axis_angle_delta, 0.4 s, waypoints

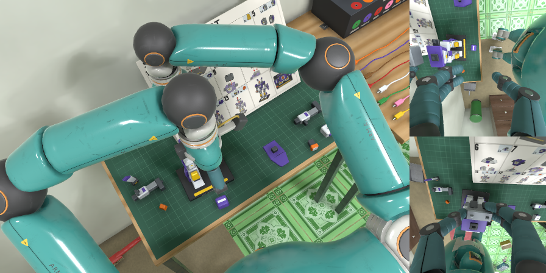R 498 44 235, 0 -2 -100, 30 -95 2, 36, tips 0 -28 145, 12 20 145, -12 32 147. L 325 36 291, 0 0 -100, -100 -9 0, 51, tips 0 35 145, 12 -34 147, -12 -34 146. Base. Camera 64 62 898, 48 -6 -88, -34 -93 -12

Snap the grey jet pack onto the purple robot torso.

right position: -0.4 0.2 -0.6; gripper: 2.1; thumb: 0.0 0.8 -0.2; index: 0.0 0.0 0.0; middle: 0.0 -1.1 -0.2
left position: 0.0 -0.1 0.0; gripper: 5.2; index: 0.0 0.0 0.0; middle: 0.0 0.1 0.0
base: 0.0 0.0 0.0
